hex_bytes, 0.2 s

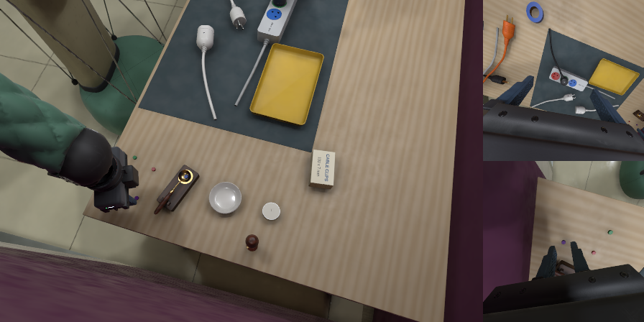R -260 647 184, 0 100 0, -17 0 99, 28. L 171 411 737, 0 100 0, -18 0 -98, 110. Camera 691, -3 93 37, 100 3 0

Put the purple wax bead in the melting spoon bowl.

7FA7FF8C2800800800BEB805803804800800800000
